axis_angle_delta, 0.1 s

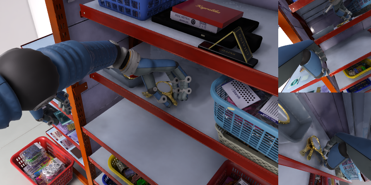R 917 68 338, 25 -48 -84, 97 11 23, 26, tips 24 49 198, 37 100 199, 7 102 200, -22 102 194. L 524 337 202, 40 1 -92, -88 -27 -39, 40, tips 26 -42 198, 37 -107 200, 7 -107 199, -22 -108 193. Camera 443 -514 974, 38 67 -63, 87 -49 0

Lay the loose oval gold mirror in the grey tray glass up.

right position: 0.7 0.1 -0.3; rotation: -0.47 0.61 0.64 1.9; gripper: 1.9; thumb: 0.2 0.3 0.0; index: 0.0 -0.4 0.0; middle: 0.0 -0.5 0.0; ring: 0.0 -0.5 0.0
left position: 0.0 0.0 0.0; gripper: 3.9; thumb: 0.0 0.1 0.0; index: 0.0 0.0 0.1
